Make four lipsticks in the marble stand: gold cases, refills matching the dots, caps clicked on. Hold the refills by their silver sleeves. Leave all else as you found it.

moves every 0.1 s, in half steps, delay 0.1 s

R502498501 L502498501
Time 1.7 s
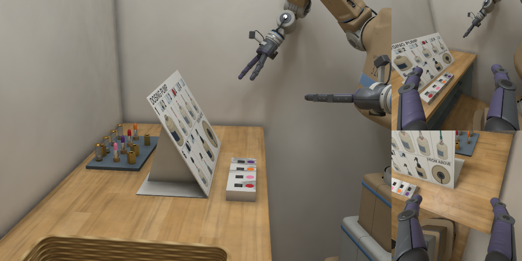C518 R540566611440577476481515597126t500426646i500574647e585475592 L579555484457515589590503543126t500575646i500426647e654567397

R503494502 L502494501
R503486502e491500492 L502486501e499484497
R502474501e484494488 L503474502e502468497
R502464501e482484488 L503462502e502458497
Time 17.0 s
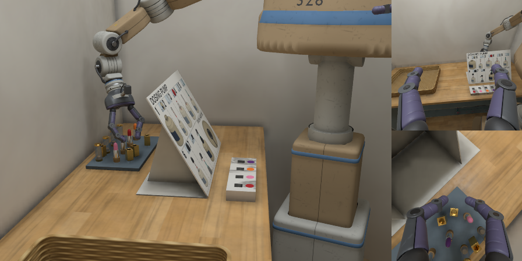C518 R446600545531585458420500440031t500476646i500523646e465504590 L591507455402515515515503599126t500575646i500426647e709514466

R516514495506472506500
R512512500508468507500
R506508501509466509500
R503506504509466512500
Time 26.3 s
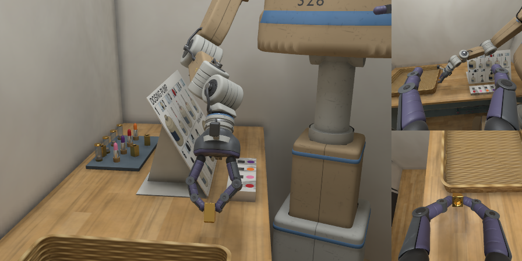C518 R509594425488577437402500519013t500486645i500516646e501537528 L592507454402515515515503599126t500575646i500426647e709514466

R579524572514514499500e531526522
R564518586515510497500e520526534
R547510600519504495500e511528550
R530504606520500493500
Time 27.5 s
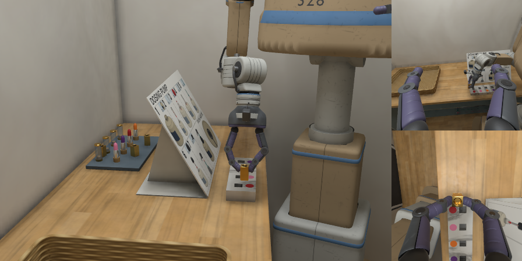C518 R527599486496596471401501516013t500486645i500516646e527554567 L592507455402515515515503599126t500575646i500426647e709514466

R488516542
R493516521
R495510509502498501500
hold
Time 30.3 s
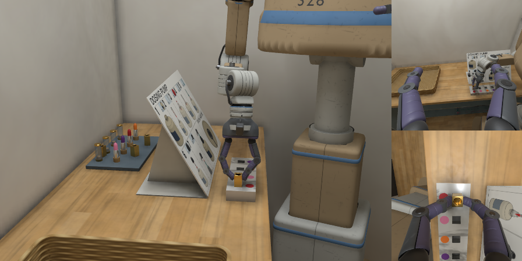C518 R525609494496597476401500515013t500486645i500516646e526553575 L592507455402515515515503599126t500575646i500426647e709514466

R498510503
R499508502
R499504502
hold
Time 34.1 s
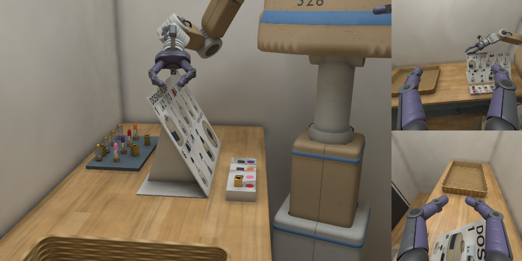C518 R481547494503536407400500497031t500476646i500524647e502533607 L591507455402515515515503599126t500575646i500426647e709514466

R400490547506488501500
R402506544512486502500
R405522543519484504500
R418542544523482504500
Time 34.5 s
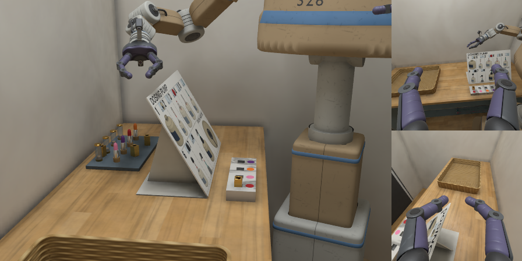C518 R460545504512540409401500487031t500476646i500524647e487520609 L591507455402515515515503599126t500575646i500426647e709514466

R434560548527478506500
R461574554527476508500
R484582557529476509500
R504586559528476511500
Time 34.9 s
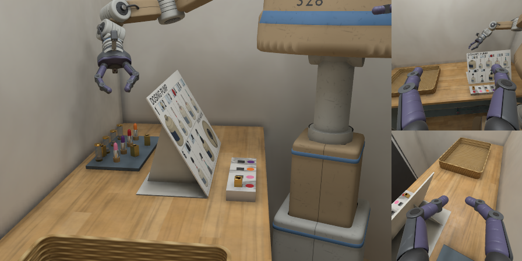C518 R446557514524555420404500472031t500476646i500524647e473506603 L591507455402515515515503599126t500575646i500426647e709514466

R512586560526476510500
R519584564525476512500
R521576565523476513500
R517570567523474513500
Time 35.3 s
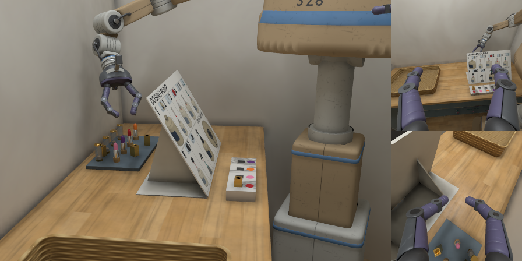C518 R448577527532571437411500455031t500476646i500524647e467499598 L591507455402515515515503599126t500575646i500426647e709514466

R512564569522472514500
R504554571521472516500
R496548576521472516500
R489542577521472516500
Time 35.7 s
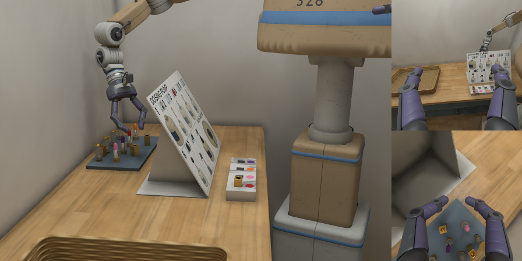C518 R450591541535582455421499438031t500476646i500524647e465498594 L591507455402515515515503599126t500575646i500426647e709514466

R485542572518474517500
R486540558514478512500
R487538543510484510500
R494530522506490506500
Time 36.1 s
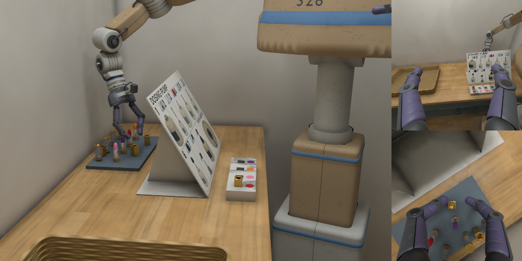C518 R446601557532590472434500425031t500476646i500524647e464501589 L591507455402515515515503599126t500575646i500426647e709514466

R500522512
hold
R503500502502500501500
hold
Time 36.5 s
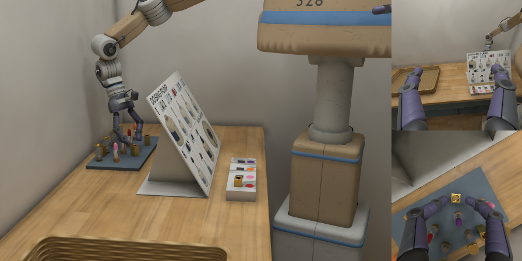C518 R445606560531592475438500422031t500476646i500524647e464506586 L591507455402515515515503599126t500575646i500426647e709514466

hold
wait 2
R505496498
hold
R504496500
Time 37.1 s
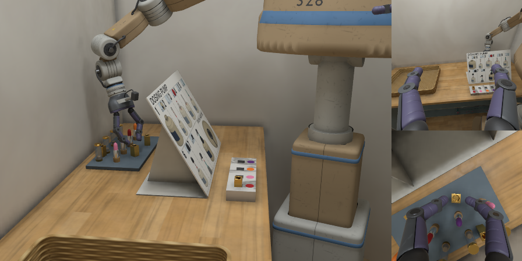C518 R445606560531592476438500422031t500476646i500524647e464506586 L591507455402515515515503599126t500575646i500426647e709514466

hold
hold
R504502500
R506510501
R503518502
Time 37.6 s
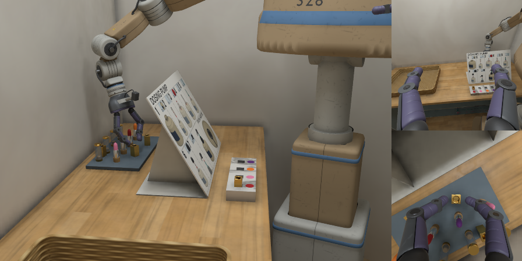C518 R445607560531592476438500422031t500476646i500524647e465506586 L591507455402515515515503599126t500575646i500426647e709514466

R503520502
R502514501
R504508500
hold
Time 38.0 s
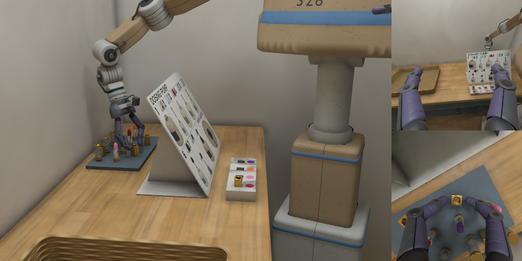C518 R446611560531592476438500422031t500476646i500524647e465510583 L591507455402515515515503599126t500575646i500426647e709514466

R503498502
hold
R502498501
hold
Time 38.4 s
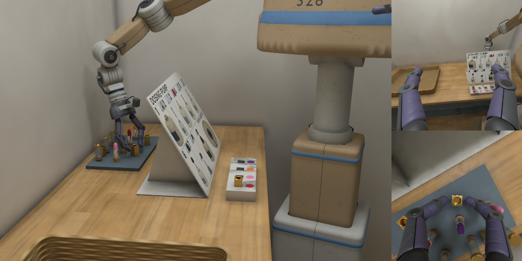C518 R446612560531592476438500422031t500476646i500524647e465510582 L591507455402515515515503599126t500575646i500426647e709514466

hold
R503498502t500505500i500495500
R503500502
Rt500505500i500495500
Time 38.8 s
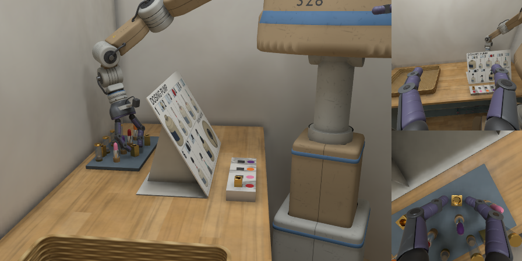C518 R446612560531592476438500422030t500477646i500523647e465510582 L591507455402515515515503599126t500575646i500426647e709514466

Rt500505500i500494500
Rt500505500i500495500
Rt500505500i500494500
Rt500503499i500493498
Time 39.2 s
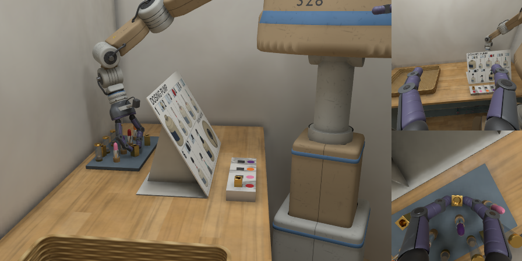C518 R446612560531592476438500422017t500483646i500517647e465511582 L591507455402515515515503599126t500575646i500426647e709514466

Rt500511495i500482492
R502488501t500519491i500471485
R505474498500502500500t500521489i500469483
R510458490496508495500t500521490
R517446478491516492500i500469484
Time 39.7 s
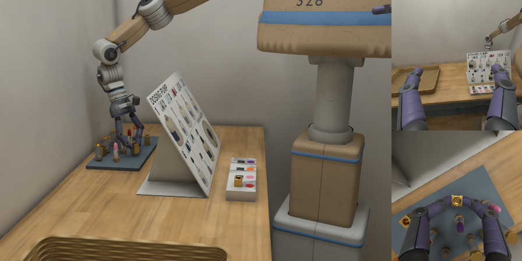C518 R446609559531592475437501422014t500485645i500515646e465509584 L591507455402515515515503599126t500575646i500426647e709514466

R525442464486522488500
R529442452484526484500
R526442446482528483500
R521440445481528485500e511476538
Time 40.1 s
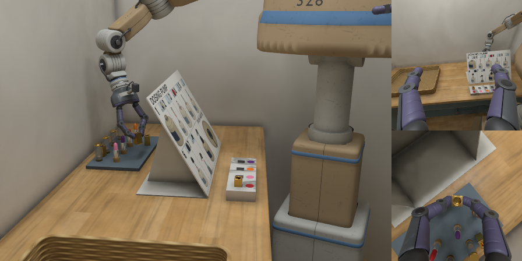C518 R450598550534586462425500434014t500485645i500515646e466501593 L591507455402515515515503599126t500575646i500426647e709514466

R515430444478528486500e514484540
R506420444478526486500
R495410447481524489500
R490406448483520493500
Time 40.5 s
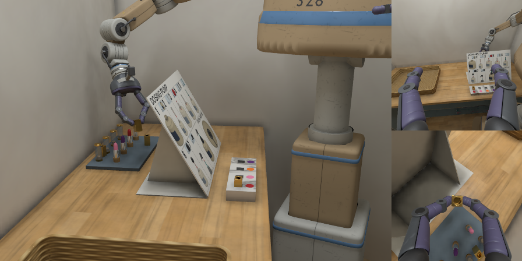C518 R452583538533576444414501450013t500485645i500515646e469498601 L591507455402515515515503599126t500575646i500426647e709514466

R485402448485516494500
R485404448486512492500
R492406445488510493500
R500406443489508496500
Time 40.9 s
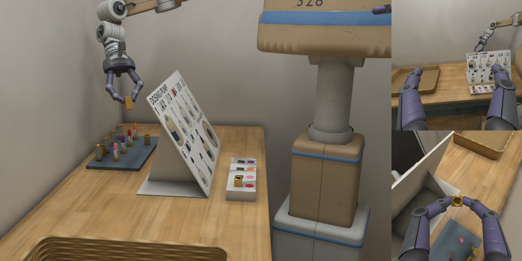C518 R449563526530568433408501460013t500485645i500515646e471498604 L591507455402515515515503599126t500575646i500426647e709514466

R515412437490506497500
R530422434492506498500
R547436428492504498500e498502495
R564450426492504498500
